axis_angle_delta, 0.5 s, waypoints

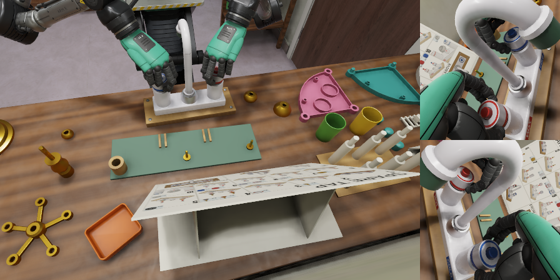R 412 -47 887, 1 0 -100, 69 72 0, 40, tips 15 16 124, 24 72 125, 6 70 125, -10 40 66, -22 39 59. L 408 103 886, 0 0 -100, -70 72 -1, 36, tips 15 -20 124, 24 -70 125, 7 -71 125, -10 -40 66, -21 -39 59. Base. Camera 887 -40 1335, -52 15 -84, 22 98 5

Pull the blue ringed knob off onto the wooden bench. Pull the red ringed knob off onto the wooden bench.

right position: -0.1 0.0 0.3; gripper: 1.9; thumb: 0.3 2.8 -0.6; index: -0.2 -1.5 -0.4; middle: 0.0 -1.3 -0.5; ring: 0.0 0.0 -0.6; little: 0.2 0.0 -0.4
left position: 0.0 0.0 1.5; gripper: 1.8; thumb: 0.3 -3.8 -1.3; index: -0.2 1.9 -0.6; middle: -0.1 1.8 -0.6; ring: 0.0 0.0 -0.5; little: 0.1 -0.1 -0.5
base: 0.0 0.0 0.0
